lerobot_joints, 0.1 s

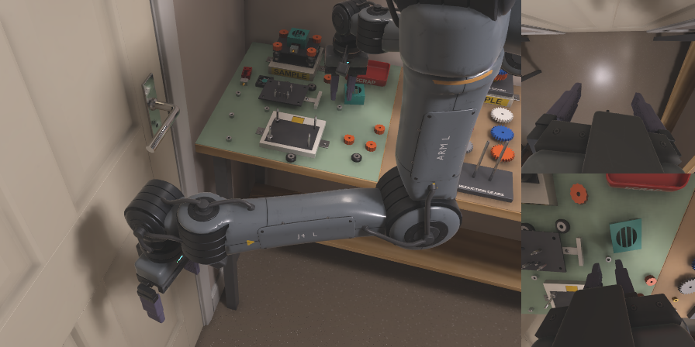R joints -21 -3 0 106 31 -84 33, 293 -274 51, 0 0 -100, -90 -43 0, 27. L joints -10 -6 31 101 -27 -90 -4, 330 380 71, 0 0 -100, 0 -100 0, 94. Torso joints 786. Base. Camera -23 729 852, 33 -61 -72, -88 -47 0
{"right_j1.pos": -21.1, "right_j2.pos": -2.9, "right_j3.pos": 0.1, "right_j4.pos": 106.3, "right_j5.pos": 30.6, "right_j6.pos": -84.3, "right_j7.pos": 33.0, "right_grip.pos": 29, "left_j1.pos": -9.6, "left_j2.pos": -5.8, "left_j3.pos": 30.6, "left_j4.pos": 101.2, "left_j5.pos": -26.8, "left_j6.pos": -90.0, "left_j7.pos": -4.3, "left_grip.pos": 100, "t1.pos": 786.2, "forward.pos": 0.0, "left.pos": 0.0, "turn_left.pos": 0.0}

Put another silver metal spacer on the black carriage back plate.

{"right_j1.pos": -20.2, "right_j2.pos": -5.4, "right_j3.pos": 2.5, "right_j4.pos": 102.6, "right_j5.pos": 29.1, "right_j6.pos": -80.9, "right_j7.pos": 31.6, "right_grip.pos": 29, "left_j1.pos": -9.6, "left_j2.pos": -5.8, "left_j3.pos": 30.6, "left_j4.pos": 101.2, "left_j5.pos": -26.8, "left_j6.pos": -90.0, "left_j7.pos": -4.3, "left_grip.pos": 100, "t1.pos": 786.1, "forward.pos": 0.0, "left.pos": 0.0, "turn_left.pos": 0.0}
